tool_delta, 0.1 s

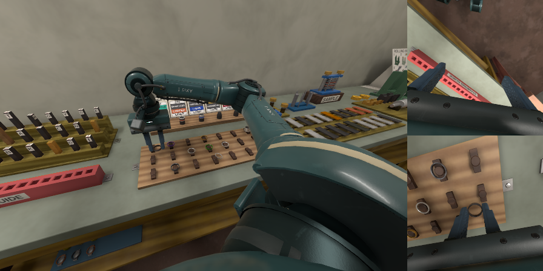R -159 294 357, 0 100 0, -96 0 -29, 27. L -426 125 36, 0 100 0, -67 0 -74, 110. Base. Head -48 35. Camera 333, 0 57 82, 100 0 0

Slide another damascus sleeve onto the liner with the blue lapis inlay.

R464460484500500500497 L500500500 B500500500
